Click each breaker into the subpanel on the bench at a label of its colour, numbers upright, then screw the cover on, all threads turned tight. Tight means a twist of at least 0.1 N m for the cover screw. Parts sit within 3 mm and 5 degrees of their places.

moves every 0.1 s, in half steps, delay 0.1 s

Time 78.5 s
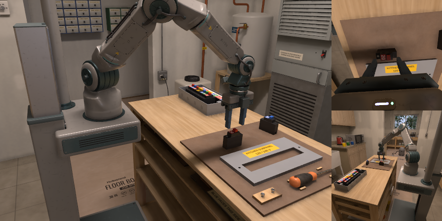C522 R564605469499600501589500546056e496495445

R500504500
R500524500
R500544500
R502548501500502500500
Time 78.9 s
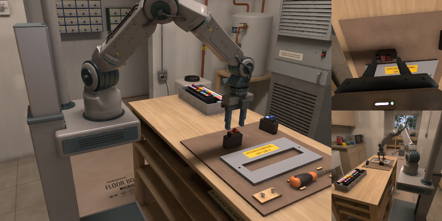C522 R564608469499600500589500546056e497496445

R502538501500502500460
R500522500500500500460
R500508500500500500460
R500504500500500500490
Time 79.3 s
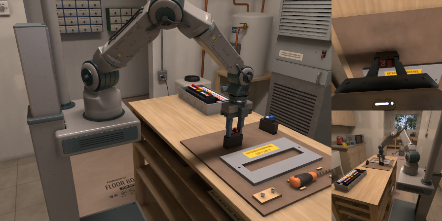C522 R564614469499600500589501545041e500499445

R500500500500500500490
R500478500500500500490
R500448500
R499414502
R499398506
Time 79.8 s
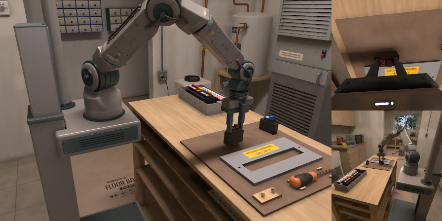C522 R564607469499600500589500545041e498497445

R499412538
R497438576
R497470614500502500500e511484547
R496490632
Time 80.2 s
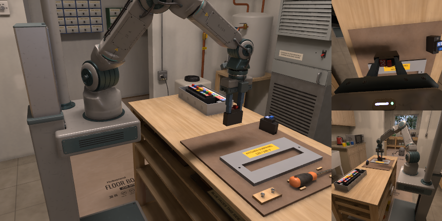C522 R563592479499600500589500545041e492489450

R495502639
R495502641
R495502641502502501500
R496502639
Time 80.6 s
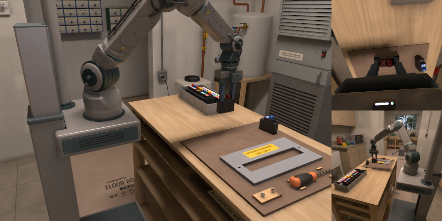C522 R562592507499600500590501544041e498488463

R495502639501502498500
R495502639501502498500e535522574
R494502640e537528575
R497502638
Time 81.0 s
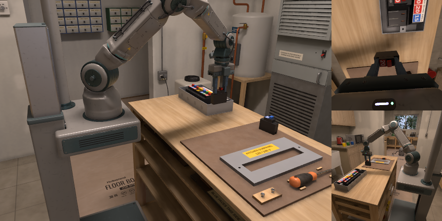C522 R560592536500600500591500543041e505491478

R497500635500502500500
R494500627
R495502600
R496502571
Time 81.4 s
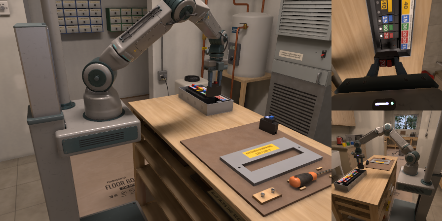C522 R559593562499600500591501542041e511498495

R499500536
R500498512
hold
hold
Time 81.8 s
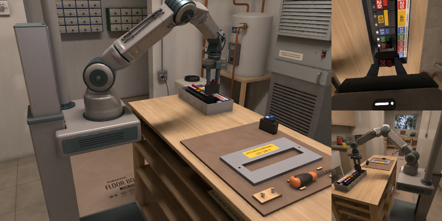C522 R558593569499600500591501542041e512501502

hold
hold
R502524501500502500500
R501550503
R500570504500502500500
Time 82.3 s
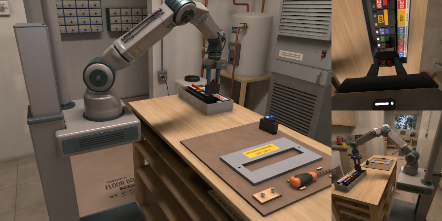C522 R559594569500600500591500541041e512501502

R500566504
R498558504
R498546504e516526504
R498538504
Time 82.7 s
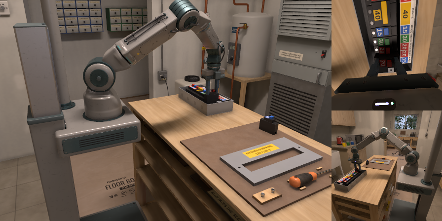C522 R558608570500600500591500540041e516507505

R500534500
R500532500
R502534501
R502534501
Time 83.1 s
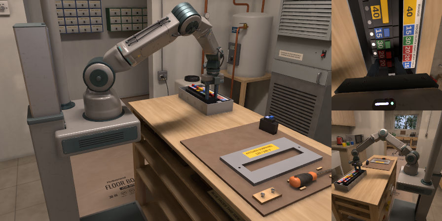C522 R558613570499600500591501540041e518511505

R502532501
R502516501
R502500501
R502496501
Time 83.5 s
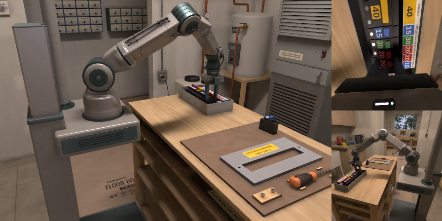C522 R558613570499600500591501540041e518510505

hold
hold
R501498503502500501515
R501500503
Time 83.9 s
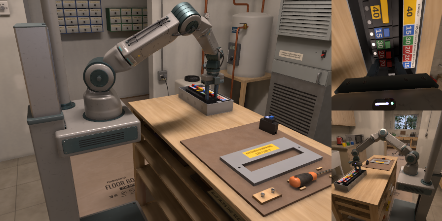C522 R558613570499600500591501540041e517510505

R501502503
R501498498
R501474498
R504450493500504500500
